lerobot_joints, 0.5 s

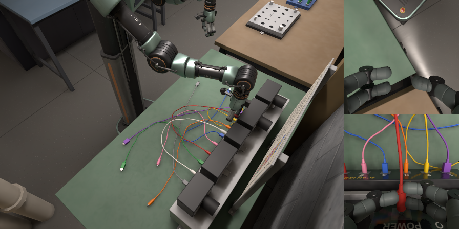R joints 37 0 58 1 -94 -76, 611 -232 158, 2 2 -100, 24 97 3, 5, tips 0 -12 128, 12 9 130, -12 11 131. L joints -14 15 125 15 -110 -41, 332 281 172, 0 0 -100, -64 77 0, 26, tips 0 22 130, 12 -21 130, -12 -21 130. Torso joints 882. Base. Camera 581 -833 954, -23 52 -82, 93 38 -2
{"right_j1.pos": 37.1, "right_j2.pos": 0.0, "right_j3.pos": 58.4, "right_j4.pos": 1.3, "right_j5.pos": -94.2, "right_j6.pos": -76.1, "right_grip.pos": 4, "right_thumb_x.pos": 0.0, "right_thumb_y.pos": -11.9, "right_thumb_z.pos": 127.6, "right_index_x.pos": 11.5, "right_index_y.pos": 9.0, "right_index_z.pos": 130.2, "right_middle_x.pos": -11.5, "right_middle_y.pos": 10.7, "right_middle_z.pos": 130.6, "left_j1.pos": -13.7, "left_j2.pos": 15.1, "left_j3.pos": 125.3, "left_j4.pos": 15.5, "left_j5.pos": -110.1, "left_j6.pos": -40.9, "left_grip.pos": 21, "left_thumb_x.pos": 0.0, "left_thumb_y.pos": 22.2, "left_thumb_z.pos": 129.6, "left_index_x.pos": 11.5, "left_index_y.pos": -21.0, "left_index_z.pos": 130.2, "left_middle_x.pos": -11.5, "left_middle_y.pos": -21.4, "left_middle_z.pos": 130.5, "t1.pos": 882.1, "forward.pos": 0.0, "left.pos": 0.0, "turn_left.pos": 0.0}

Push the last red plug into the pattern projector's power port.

{"right_j1.pos": 41.9, "right_j2.pos": 0.6, "right_j3.pos": 50.3, "right_j4.pos": 1.7, "right_j5.pos": -91.0, "right_j6.pos": -76.6, "right_grip.pos": 0, "right_thumb_x.pos": 0.0, "right_thumb_y.pos": 0.3, "right_thumb_z.pos": 120.7, "right_index_x.pos": 11.5, "right_index_y.pos": -3.0, "right_index_z.pos": 123.2, "right_middle_x.pos": -11.5, "right_middle_y.pos": -3.3, "right_middle_z.pos": 123.5, "left_j1.pos": -13.2, "left_j2.pos": 14.6, "left_j3.pos": 124.7, "left_j4.pos": 15.1, "left_j5.pos": -110.3, "left_j6.pos": -41.3, "left_grip.pos": 21, "left_thumb_x.pos": 0.0, "left_thumb_y.pos": 21.4, "left_thumb_z.pos": 129.6, "left_index_x.pos": 11.5, "left_index_y.pos": -21.5, "left_index_z.pos": 129.9, "left_middle_x.pos": -11.5, "left_middle_y.pos": -21.9, "left_middle_z.pos": 130.4, "t1.pos": 882.1, "forward.pos": -0.3, "left.pos": 0.1, "turn_left.pos": 0.0}
